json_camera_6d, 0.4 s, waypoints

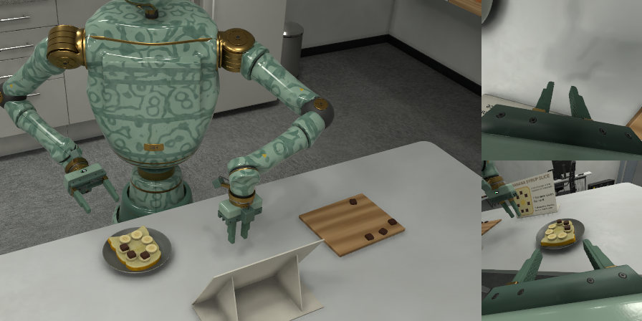R -392 119 1764, 60 68 -42, -76 32 -57, 80. L -8 205 1698, -7 84 54, 83 -26 50, 31. Base. Camera 1176, 6 -83 -55
{"right": {"position": [-0.392, 0.119, 1.764], "rotation": [0.255, -0.658, -0.709, -0.761, 0.316, -0.567], "gripper": 0.080}, "left": {"position": [-0.008, 0.205, 1.698], "rotation": [-0.560, -0.486, 0.671, 0.825, -0.256, 0.503], "gripper": 0.031}, "base": [0.000, 0.000, 0.000]}

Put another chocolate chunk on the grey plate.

{"right": {"position": [-0.393, 0.119, 1.764], "rotation": [0.255, -0.657, -0.709, -0.762, 0.316, -0.566], "gripper": 0.080}, "left": {"position": [0.140, 0.194, 1.730], "rotation": [-0.516, -0.497, 0.697, 0.854, -0.236, 0.463], "gripper": 0.031}, "base": [0.000, 0.000, 0.000]}
